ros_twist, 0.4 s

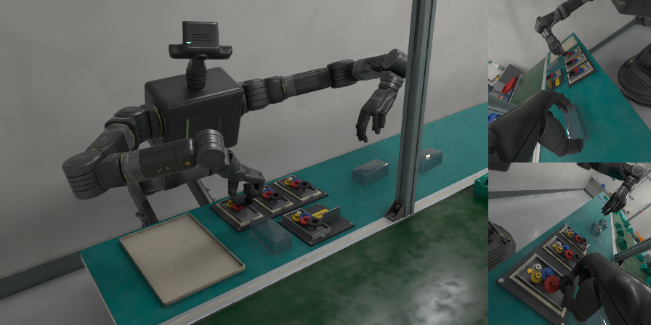R 504 -76 47, 0 0 -100, -9 100 0, 0, tips 17 35 106, 19 56 108, 7 45 63, -10 43 56, -22 42 51. L 502 380 121, 0 0 -100, -17 99 0, 59, tips 15 -10 125, 24 -84 125, 6 -84 125, -10 -40 66, -21 -39 60. Base. Camera 1400 -604 661, -78 46 -43, 54 84 -7

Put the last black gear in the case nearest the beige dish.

right_twist: {linear: {x: -0.001, y: 0.002, z: -0.018}, angular: {x: 0.01, y: -0.01, z: 0.00}}
right_gripper: {position: 0.000}
right_thumb: {thumb_x: 0.000, thumb_y: 0.000, thumb_z: 0.000}
right_index: {index_x: 0.000, index_y: 0.000, index_z: 0.000}
right_middle: {middle_x: 0.000, middle_y: 0.000, middle_z: 0.000}
right_ring: {ring_x: 0.000, ring_y: 0.000, ring_z: 0.000}
right_little: {little_x: 0.000, little_y: 0.000, little_z: 0.000}
left_twist: {linear: {x: 0.000, y: 0.000, z: 0.000}, angular: {x: 0.00, y: 0.00, z: 0.00}}
left_gripper: {position: 0.060}
left_thumb: {thumb_x: 0.000, thumb_y: 0.000, thumb_z: 0.000}
left_index: {index_x: 0.000, index_y: 0.000, index_z: 0.000}
left_middle: {middle_x: 0.000, middle_y: 0.000, middle_z: 0.000}
left_ring: {ring_x: 0.000, ring_y: 0.000, ring_z: 0.000}
left_little: {little_x: 0.000, little_y: 0.000, little_z: 0.000}
cmd_vel: {linear: {x: 0.000, y: 0.000}, angular: {z: 0.000}}
